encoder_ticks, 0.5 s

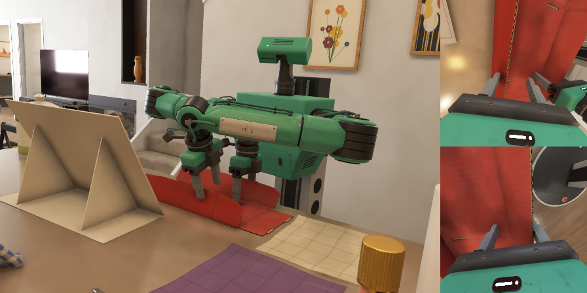R joints 99 -2 -93 98 -84 85 -1, 430 153 934, 2 1 -100, -98 -18 -3, 69. L joints 96 33 -89 87 113 -104 -25, 577 156 989, -33 -4 -94, -93 -12 34, 60. Torso joints 553. Base. Camera 1220 814 1286, -70 -68 -20, -70 71 6
3170,2026,986,3167,1097,3013,2039,69,3145,2424,1039,3041,3330,861,1760,60,553,0,0,2048

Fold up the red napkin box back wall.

3156,2025,979,3155,1103,3011,2028,70,3171,2446,1028,3104,3229,931,1779,92,552,0,0,2048
